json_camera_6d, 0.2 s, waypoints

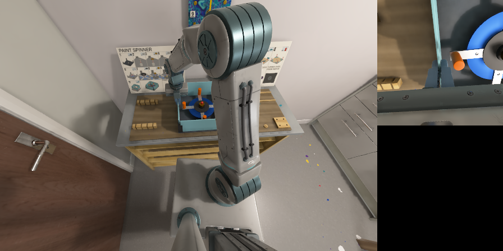R -61 -133 718, 0 51 86, 100 -6 4, 3. Base. Camera 660, 0 -51 -86
{"arm": {"position": [-0.061, -0.133, 0.718], "rotation": [-0.071, -0.857, 0.510, 0.997, -0.060, 0.039], "gripper": 0.003}, "base": [0.000, 0.000, 0.000]}

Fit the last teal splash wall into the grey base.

{"arm": {"position": [-0.061, -0.133, 0.719], "rotation": [-0.072, -0.857, 0.510, 0.997, -0.060, 0.041], "gripper": 0.019}, "base": [0.000, 0.000, 0.000]}
